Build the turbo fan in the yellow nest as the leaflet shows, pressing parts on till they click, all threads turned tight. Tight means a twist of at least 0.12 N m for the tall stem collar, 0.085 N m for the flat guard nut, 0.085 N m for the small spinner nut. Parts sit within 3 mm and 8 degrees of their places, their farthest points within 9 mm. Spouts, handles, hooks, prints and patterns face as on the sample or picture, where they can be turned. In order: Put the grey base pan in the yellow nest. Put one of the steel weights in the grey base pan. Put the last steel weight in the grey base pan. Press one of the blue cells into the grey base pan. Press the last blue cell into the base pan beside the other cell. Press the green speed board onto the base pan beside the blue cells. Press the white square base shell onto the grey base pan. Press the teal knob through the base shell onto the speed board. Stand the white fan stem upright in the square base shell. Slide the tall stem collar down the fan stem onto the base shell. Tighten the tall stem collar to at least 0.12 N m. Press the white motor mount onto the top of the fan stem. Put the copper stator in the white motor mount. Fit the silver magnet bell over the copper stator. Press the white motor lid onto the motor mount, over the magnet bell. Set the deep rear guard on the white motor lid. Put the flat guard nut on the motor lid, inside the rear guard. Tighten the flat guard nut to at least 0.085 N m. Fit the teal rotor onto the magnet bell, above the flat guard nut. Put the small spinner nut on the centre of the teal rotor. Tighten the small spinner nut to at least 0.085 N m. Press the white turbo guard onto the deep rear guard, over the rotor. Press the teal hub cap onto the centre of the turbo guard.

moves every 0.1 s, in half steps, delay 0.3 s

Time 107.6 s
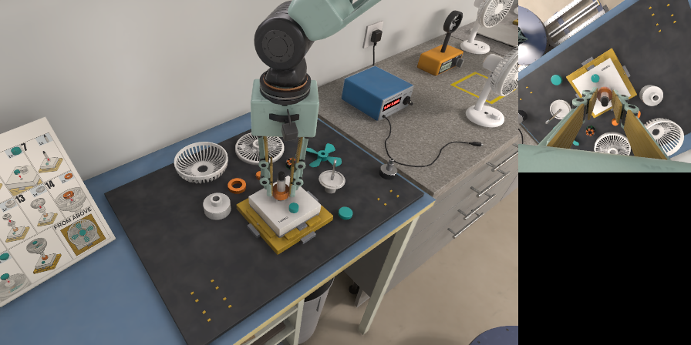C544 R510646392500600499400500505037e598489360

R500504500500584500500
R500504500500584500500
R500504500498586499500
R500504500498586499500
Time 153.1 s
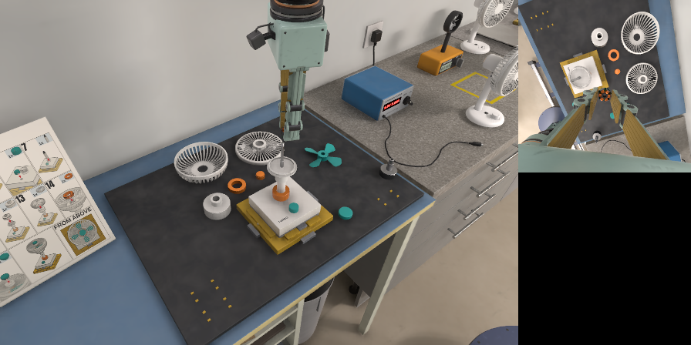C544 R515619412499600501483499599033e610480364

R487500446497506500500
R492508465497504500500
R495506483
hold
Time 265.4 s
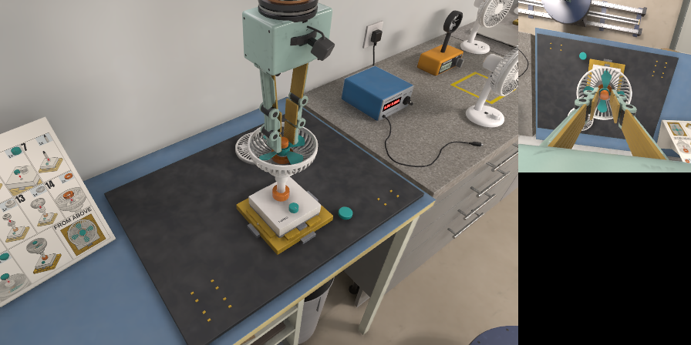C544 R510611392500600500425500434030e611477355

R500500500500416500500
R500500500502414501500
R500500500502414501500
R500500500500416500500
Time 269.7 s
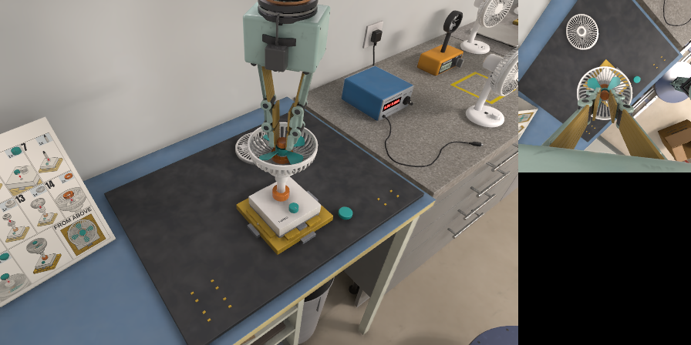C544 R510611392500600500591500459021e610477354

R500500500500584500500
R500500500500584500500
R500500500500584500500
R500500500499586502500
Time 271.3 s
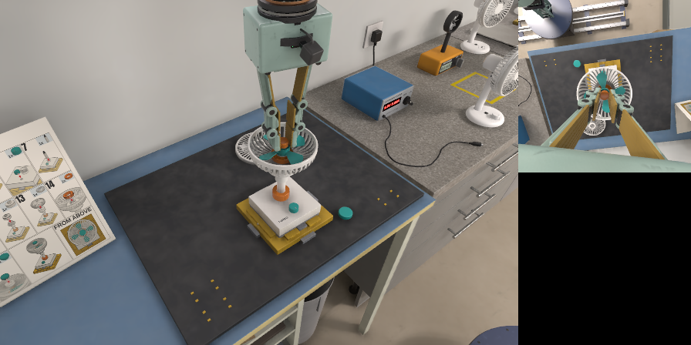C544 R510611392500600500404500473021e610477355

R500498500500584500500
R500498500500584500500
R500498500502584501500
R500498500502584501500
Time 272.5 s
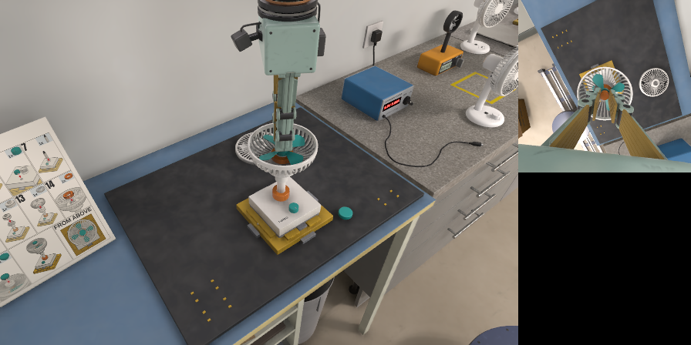C544 R510611392500600500491500600021e610477355

hold
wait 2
R500496500
hold
hold
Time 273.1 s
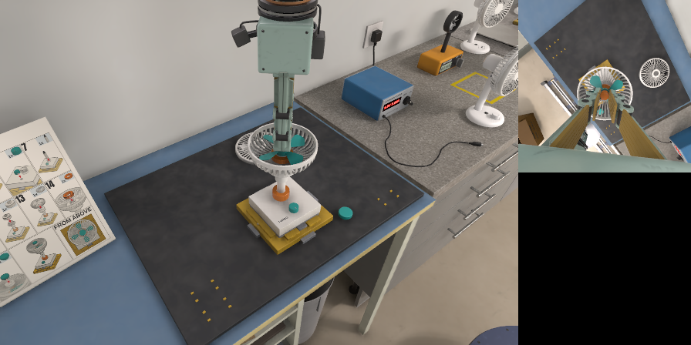C544 R510611392500600500510500599021e610477355

R500496500500500500510
R500496500501500498508
hold
hold
hold
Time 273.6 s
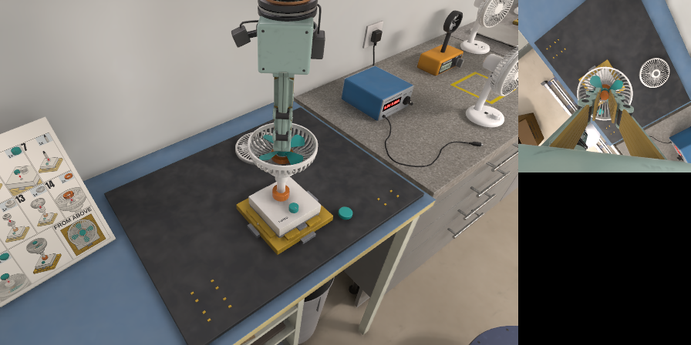C544 R510611392500600500510500599023e610477355

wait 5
R500502500
hold
hold
hold
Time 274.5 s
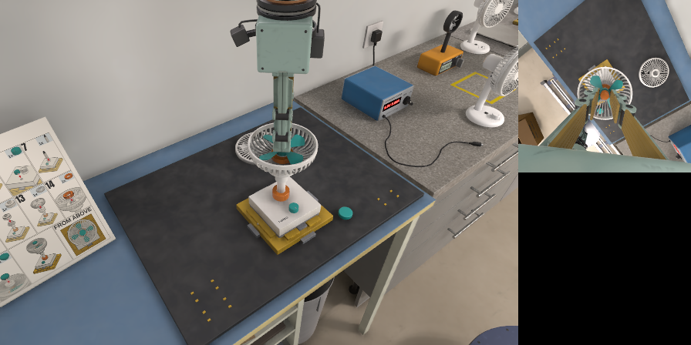C544 R510611392500600500510500599029e610477354

R500500500499466502500
R500500500499432502500
R502500501500416500500
R500500500500414500500
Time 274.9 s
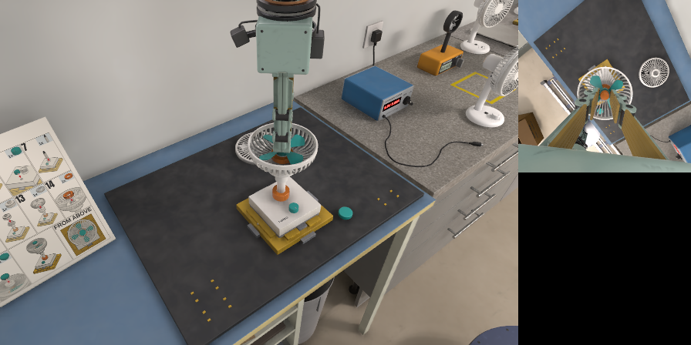C544 R510611392501600500510500599029e610478354

R500500500500414500500
R500500500500416500500
R500500500500416500500
R500500500500416500500
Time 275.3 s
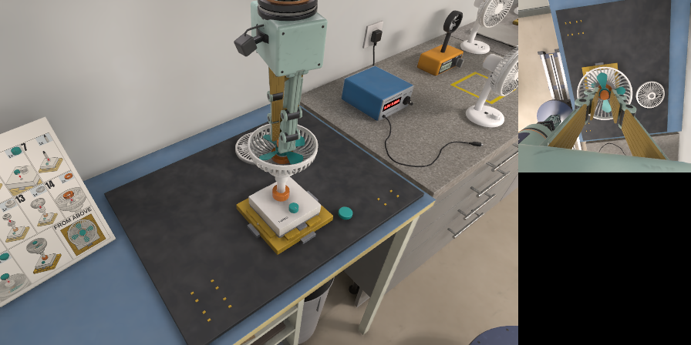C544 R510611392500600500457500590029e610477355

R500500500500416500500
R500500500500414500500
R500500500500414500500
R500500500500414500500
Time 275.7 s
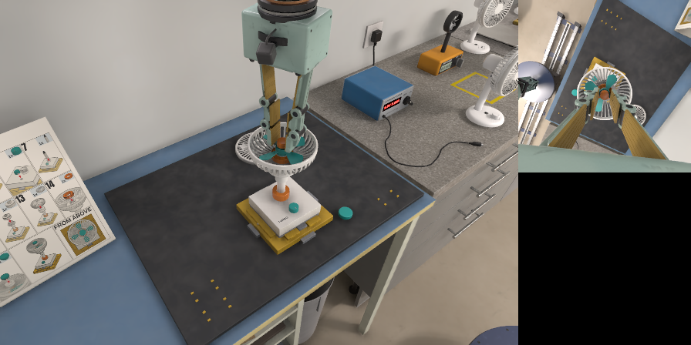C544 R510611392500600500413500549029e610477355

R500500500500416500500
R500500500500416500500
R500500500500416500500
R500500500500416500500
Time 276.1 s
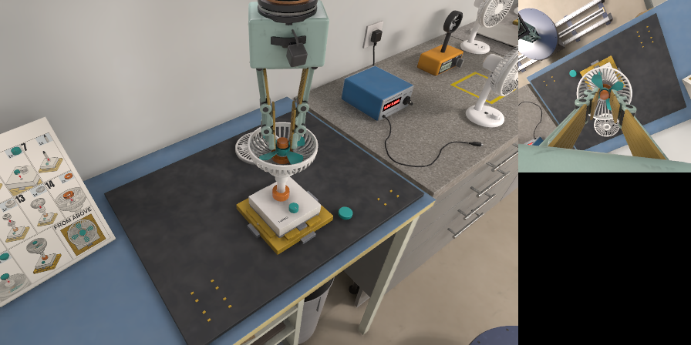C544 R510611392500600500401500490029e610477354

R500500500500414500500
R500500500500414500500
R500500500500416500500
R500500500500416500500
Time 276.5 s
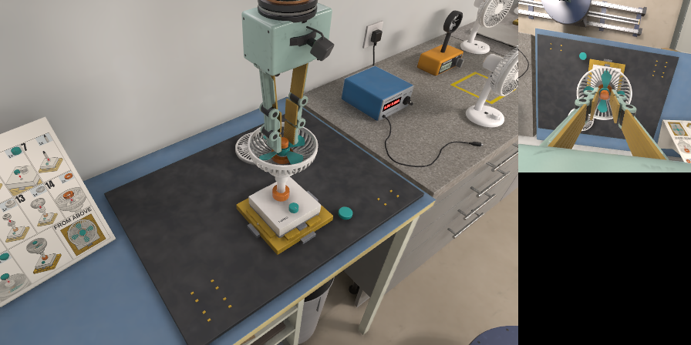C544 R510611392500600500424500435029e610477354

R500500500500416500500
R500500500500416500500
R500500500500416500500
R500500500500414500500
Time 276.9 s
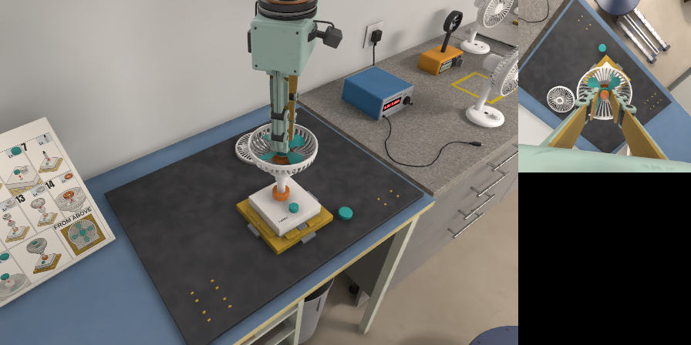C544 R510611392500600500477500403029e610477355

R500500500500416500500
R500500500500416500500
R500500500500416500500
R500500500500414500500
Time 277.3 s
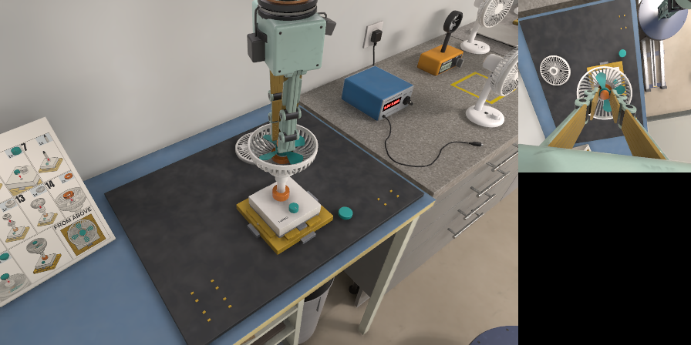C544 R510611392500600500537500407029e610477355

R500500500500414500500
R500500500500416500500
R500500500500416500500
R500500500500416500500
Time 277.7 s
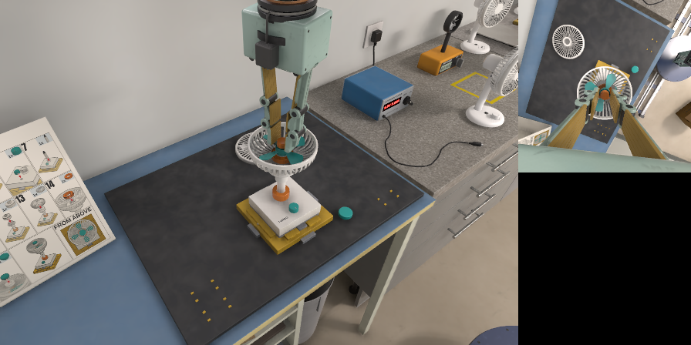C544 R510611392500600500584500446029e610477355

R500500500500414500500
R500500500500416500500
R500500500500416500500
R500500500500416500500
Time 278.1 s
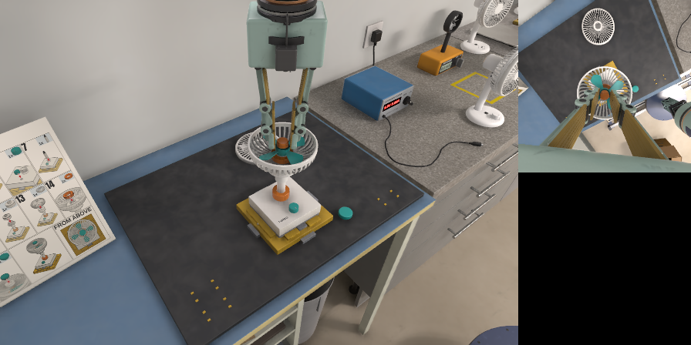C544 R510611392500600500600500504029e610477354

R500500500500414500500
R500500500500434500500
R500500500500466500500
hold
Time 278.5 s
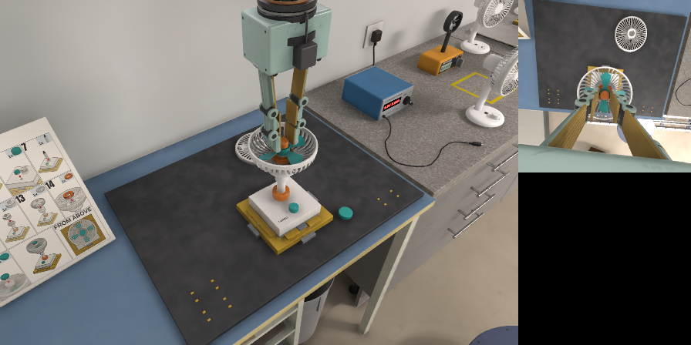C544 R510611392500600500584500555029e610477354

hold
hold
R500500500500502500485
hold
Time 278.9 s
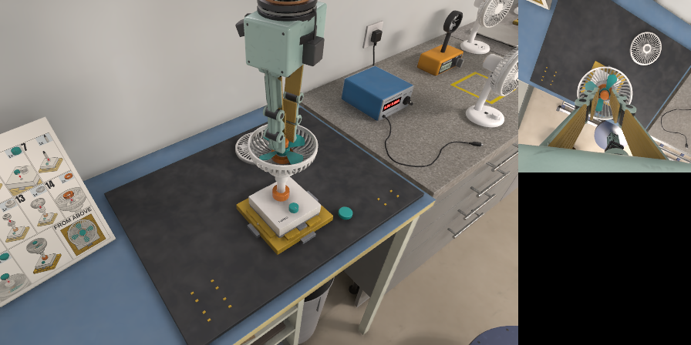C544 R510611392500600500556500583029e610477354

hold
hold
hold
hold
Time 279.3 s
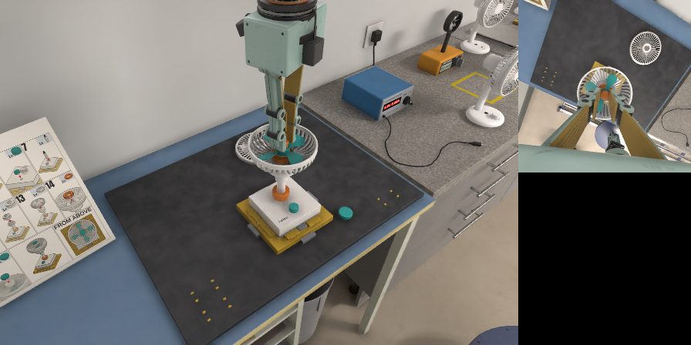C544 R510611392500600500557500582022e610477354

R500500500500500500504
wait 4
R500500500499534502500
R500500500499568502500
R500500500500584500500
R498500499500584500500
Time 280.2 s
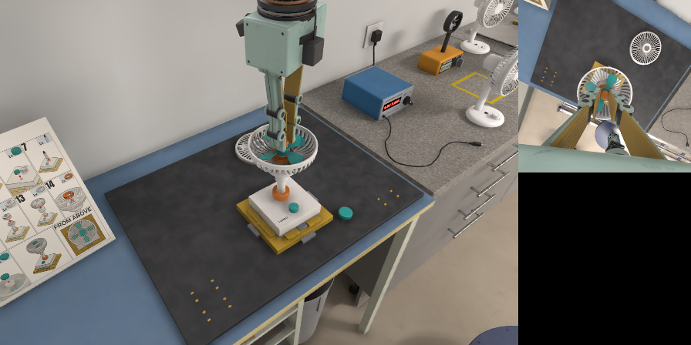C544 R510611392500600500557500582021e610477354

R498500499500584500500
R500500500500584500500
R500500500500584500500
R500500500500584500500
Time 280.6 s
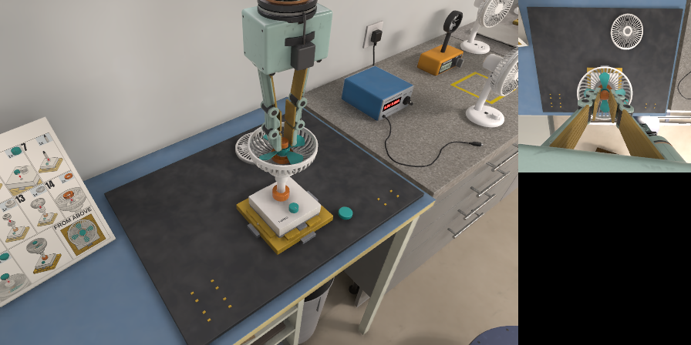C544 R510611392500600500591500541021e610477354

R500500500502584501500
R500500500502584501500
R500500500500584500500
R500500500500584500500
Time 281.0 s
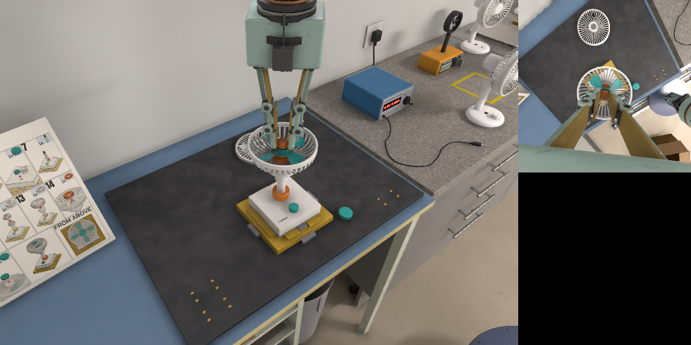C544 R510611392500600500598500481021e610477355

R500500500500584500500
R500500500502584501500
R500502500502584501500
R500502500502584501500
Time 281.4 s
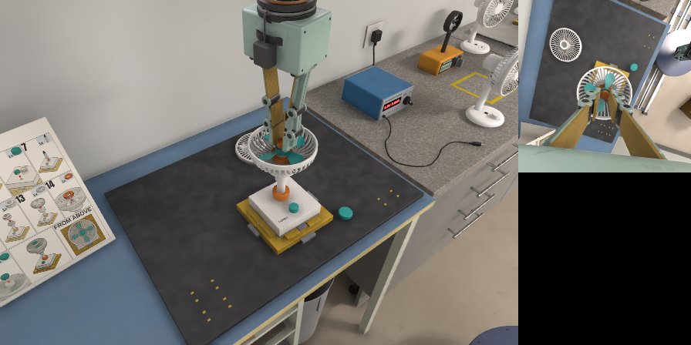C544 R510611392500600500575500433021e610478355

R500502500500582500500
R500502500500584500500
R500502500500576500500
R500502500501546498500
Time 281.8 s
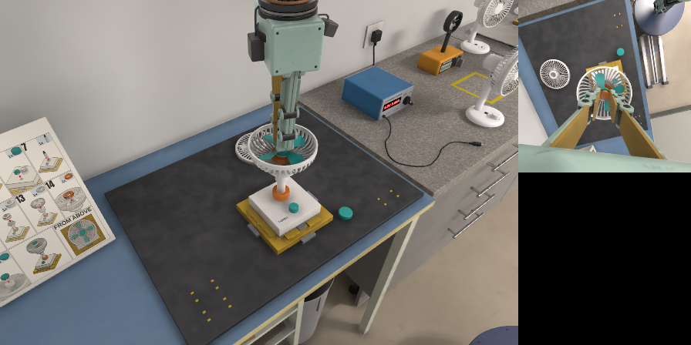C544 R510611392500600500515500401021e611477354

R500500500501516498500
hold
hold
R500502500500534500500
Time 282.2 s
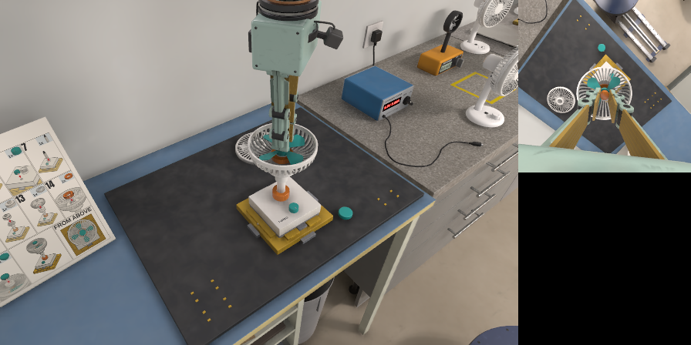C544 R510611392500600500468500405021e611477354

R500502500500568500500
R500502500501584498500
R500502500501584498500
R500502500501584498500
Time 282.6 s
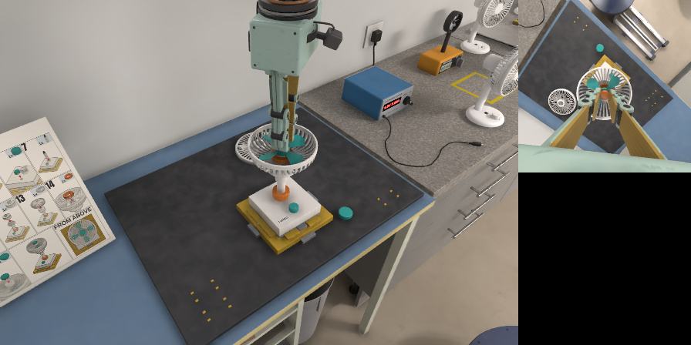C544 R510611392500600500463500407021e611477355

R500502500500584500500
R500502500498584499500
R500502500498584499500
R500502500500584497500
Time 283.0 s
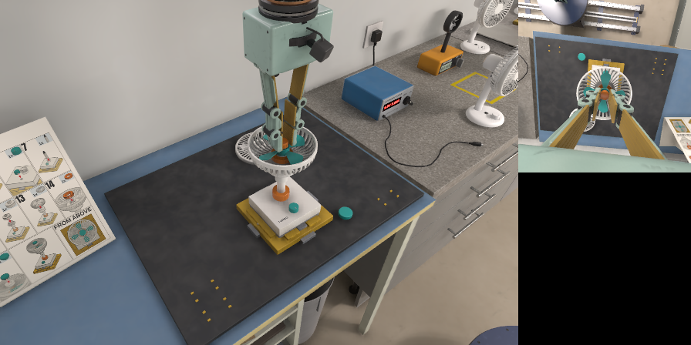C544 R510611392499600500413500450021e611477354

R500502500501584498500
R500502500498574499500
R500502500498544499500
hold
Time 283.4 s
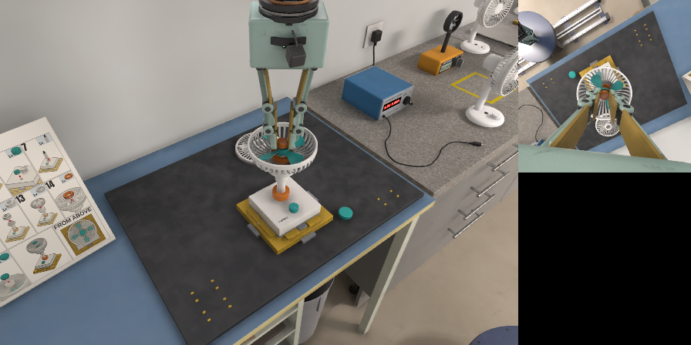C544 R510611392499600500400499509021e611477354

hold
hold
R500502500500534500500
R500502500500568500500
